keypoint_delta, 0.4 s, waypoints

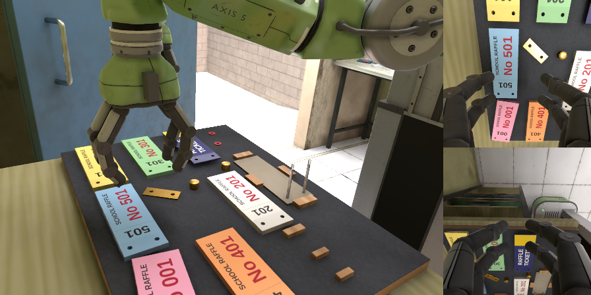R -144 220 755, 7 99 -12, 84 0 55, 23, tips 18 -20 147, 18 20 147, -18 20 147, -18 -20 147. L -93 226 409, 1 100 0, 86 -1 51, 65, tips 18 40 147, 18 -41 147, -18 -41 147, -18 41 147. Base. Camera 1235, 2 43 90, 100 -6 0

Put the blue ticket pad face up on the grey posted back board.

R500500500500500500500500500t500500500i500500500m500500500r500500500 L480538481501501503493499498t500500500i500500500m500500500r500500500 B500500500
